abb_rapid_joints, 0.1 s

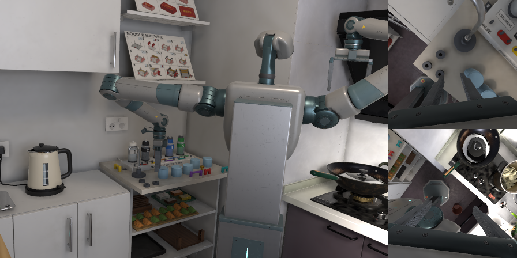R joints 32 130 25 133 -22 101 -126, 175 -329 569, 0 0 -100, -13 -99 0, 128. L joints 50 100 -84 131 -110 60 138, 294 525 73, 1 1 -100, 98 20 1, 50. Torso joints 823. Base. Camera -1409 -33 651, 96 21 -19, 23 -97 6
T_ROB_R: MoveAbsJ [31.8,130.1,24.8,132.7,-21.9,100.7,-125.6], vmax, fine, tool0;
T_ROB_R: g_MoveTo 128.0;
T_ROB_L: MoveAbsJ [50.1,99.8,-84.4,130.8,-109.6,60.4,138.3], vmax, fine, tool0;
T_ROB_L: g_MoveTo 50.5;
Set_torso [822.6];
Set_base [0.0,0.0,0.0];

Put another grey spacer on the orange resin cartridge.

T_ROB_L: MoveAbsJ [46.6,101.2,-90.1,133.1,-116.6,54.2,142.5], vmax, fine, tool0;
Set_base [0.0,0.1,0.0];
